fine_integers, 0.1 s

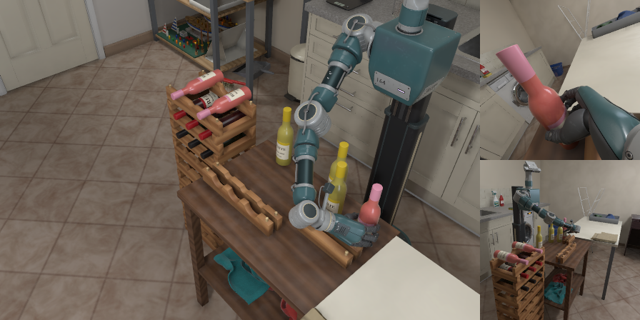R 394 206 89, -87 0 -50, -1 100 1, 52, tips 19 12 127, 26 79 127, 3 79 126, -16 72 121, -29 93 108. Base. Camera 1253 636 1146, -48 -57 -67, -76 65 -1
39433,20617,8928,119,-20921,-73,5186,1911,1215,12688,2591,7903,12654,305,7898,12571,-1637,7211,12074,-2929,9251,10810,0,0,0

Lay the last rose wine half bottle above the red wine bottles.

39389,20733,10305,101,-20911,-48,3715,1755,5112,11888,2515,6726,12531,311,6830,12360,-1447,5965,11700,-2754,9323,10787,4,2,2
